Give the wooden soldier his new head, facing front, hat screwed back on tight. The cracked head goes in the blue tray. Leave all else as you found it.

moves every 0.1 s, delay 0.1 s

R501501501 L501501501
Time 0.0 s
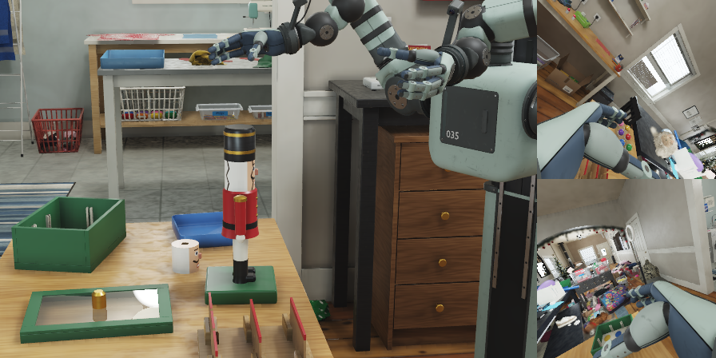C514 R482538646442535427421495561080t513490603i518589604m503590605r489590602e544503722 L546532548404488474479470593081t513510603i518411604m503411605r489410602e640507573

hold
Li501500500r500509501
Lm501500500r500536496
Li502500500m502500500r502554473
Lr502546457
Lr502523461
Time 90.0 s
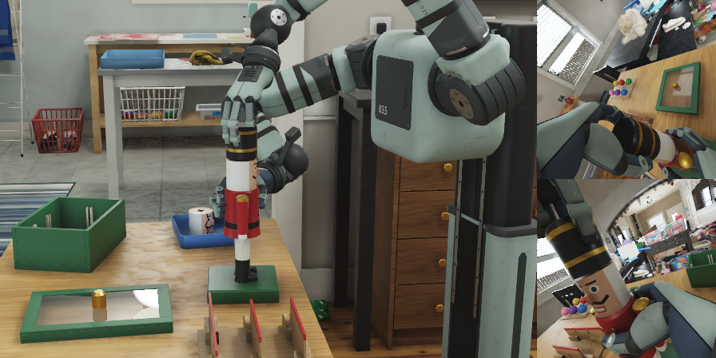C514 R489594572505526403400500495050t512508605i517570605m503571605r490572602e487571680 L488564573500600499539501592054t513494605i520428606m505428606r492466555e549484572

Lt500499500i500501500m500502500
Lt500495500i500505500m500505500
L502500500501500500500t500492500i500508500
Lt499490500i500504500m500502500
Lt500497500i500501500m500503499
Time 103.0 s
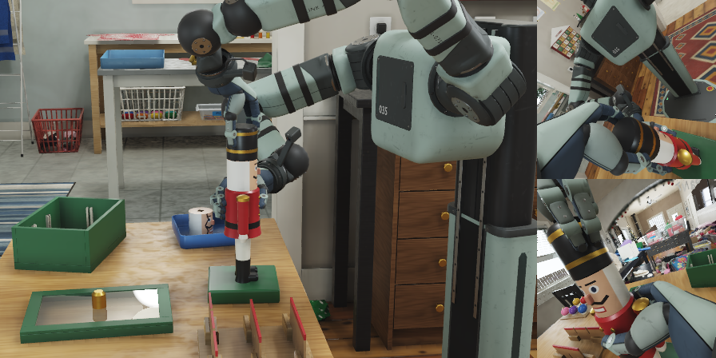C514 R489594572505526404400500495050t512508605i517570605m503571606r489571602e487571681 L487565572500600500453500412046t513490605i519431606m505432605r492465547e542498545

L503500498500532499500t500484498i500508499m500508498
L502500498499517500500t500495500i500503500m500503500
Lt501500500i500499500m500499500
L503500499500500500500t501501500
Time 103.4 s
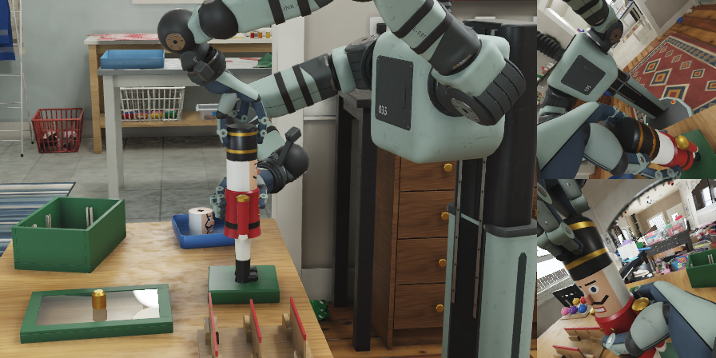C514 R489594572505526403400500495050t512508605i517570605m503571606r489571602e487571680 L487565572500600500411500455047t513490605i520431605m505431606r492464547e536498557

L502501499500496500500i500499500m500499500
L502501499500480500500t500501500i500499500m500499500
L502501500500461500500t500503500i500497500m500497500
L502501499500449501500
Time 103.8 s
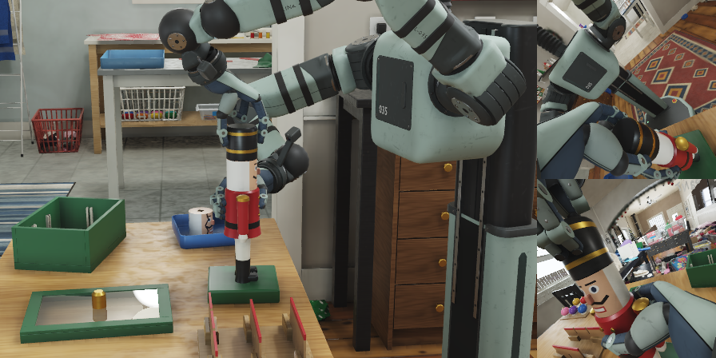C514 R489594572505526404400500495050t512508605i517570605m503571606r489571602e487571680 L488564572500600500413500450050t513492605i520430606m505430606r492464547e537498554

L502501499500444501500t500502500
L503500500500442501500i500500499r500501504e536503455
L502500501500441501500i500501500m500501500r500501505
L502500500500441501500t500499500r500501506
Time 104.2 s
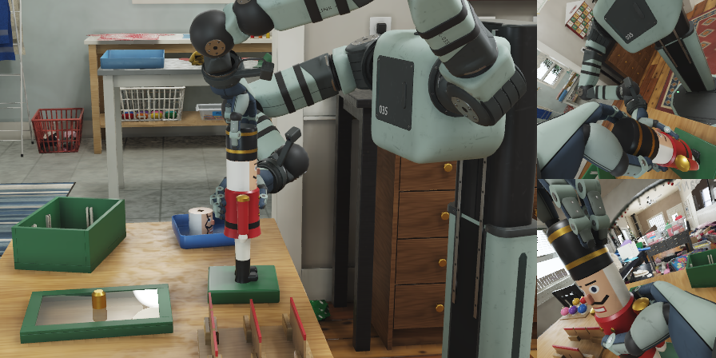C514 R489594572505526404400500495050t512508605i517570605m503571606r489571602e487571681 L488565572500600500484500401055t513494605i520427605m505427606r492465547e551498535

L501501500500441500500r500501505
L501501500500441500500r500501504
L501501501500441501500
L501500500500440501500
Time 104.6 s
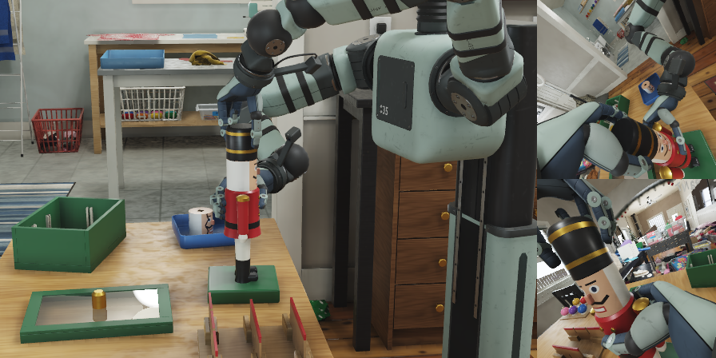C514 R489594572505526404400500495050t512508605i517570605m503571606r489571602e487571681 L488565572501600500558499418054t513494605i519428606m505428606r492466553e566497525

L501500500500441501500
L501501500499442501500m500500499
L501501500499442500500e475475558
L501500500500442501500
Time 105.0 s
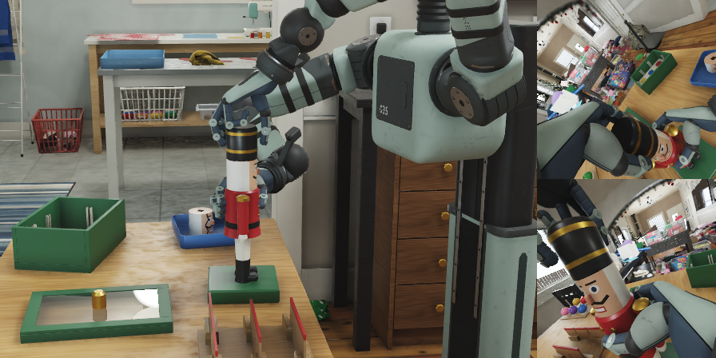C514 R489594572505526404400500495050t512508605i517570605m503571605r489571602e487571681 L488565572500600500600500504054t513494605i520428606m505428606r492467555e565486539

L501501499500442501500
L501501499500445501500
L501501500500452501500
L502501501500470500500
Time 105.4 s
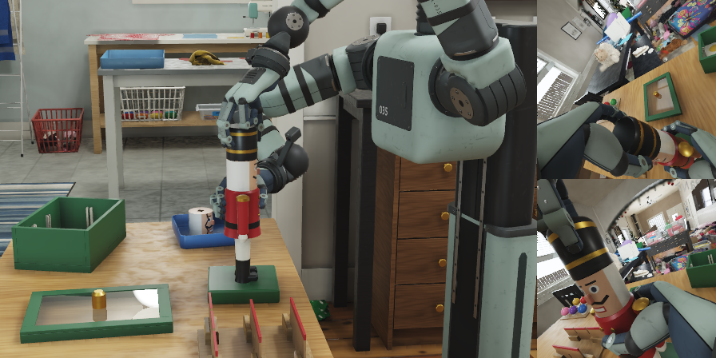C514 R489594572505526403400500495050t512508605i517570605m503571606r489571602e487571680 L488564572500600500563500578054t513494605i520428606m505428605r492467555e554482565

L502501500500489500500
L502501499500498500500
hold
Lt499499500m500501501
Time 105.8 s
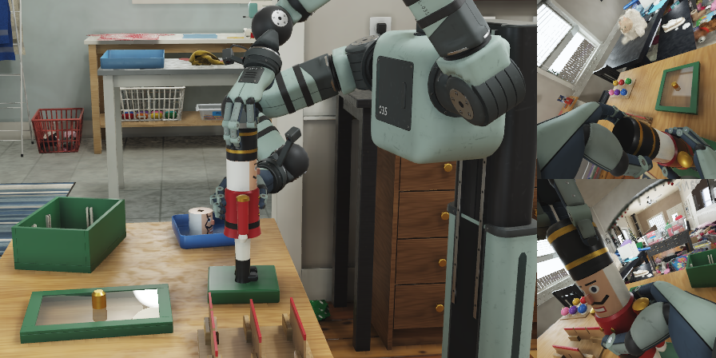C514 R489594572505526404400500495050t512508605i517570605m503571606r489571602e487571680 L488564573500600500540500592054t513494605i520428606m505428605r492467555e549484572

L501501499t499495500i500504500m500505501
Lt500492500i500508500m500508500
Lt500495500i500509500m500505500
Lt500497500i500501500m500501500
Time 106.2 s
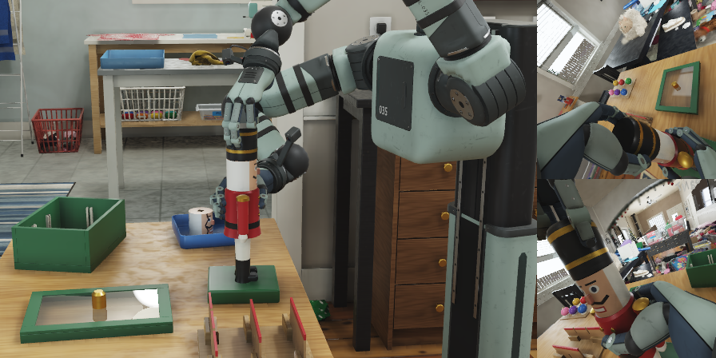C514 R489594572505526404400500495050t512508605i517570605m503571606r489571602e487571681 L488564572500600500540500592048t513491605i520431606m505431606r492467555e549484572

Lt501489499i500503500m500504499r500499499
L502501500500501500500t501481497i499507499m500508498r500500497
L502501499500510500500t501479497i499509499m500510498
L502501499500523500500t501479496i499511498m500511497r500500498
L502501499501538500500m500511497r500500498
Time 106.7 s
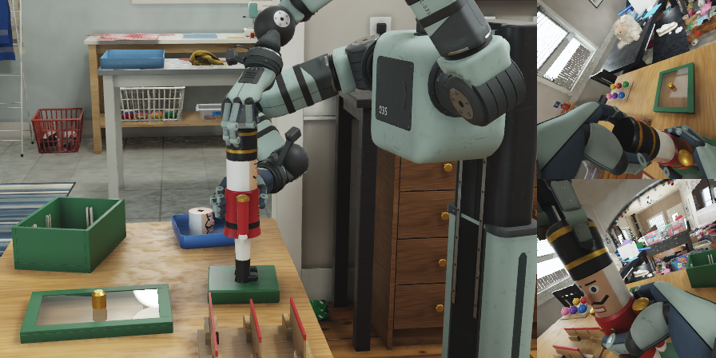C514 R489594572505526403400500495050t512508605i517570605m503571606r489571602e487571680 L488564572500600500545500589046t513489604i520431606m505431605r492466553e550483571

L502501499501550500500r500500498e525499447
L502501499501555500500m500511498r500500498
L502501500501556500500
L501501500500557500500i499511499r500500498
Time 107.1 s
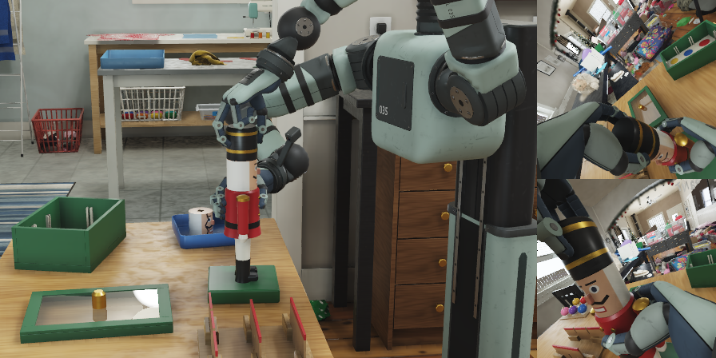C514 R489594572505526404400500495050t512508605i517570605m503571605r489571602e487571681 L488565572500600500592500540045t513489604i520431605m505432605r492466551e561483550

L501501500500557500500
L501501500501557500500
L501501500500557500500r500499499
L501501500500557500500
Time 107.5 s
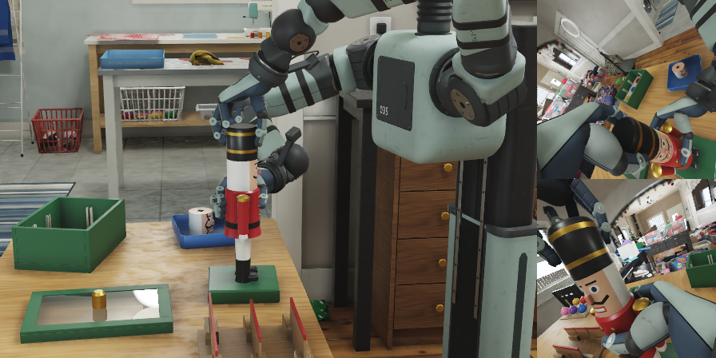C514 R489594572505526404400500495050t512508605i517570605m503571605r489571602e487571681 L488565572500600500586500449045t512489604i520431605m505431605r492466549e568493528

L502501500500557500500
L502500500500557500500
L502501500500557499500r500499499
L502501500500556499500
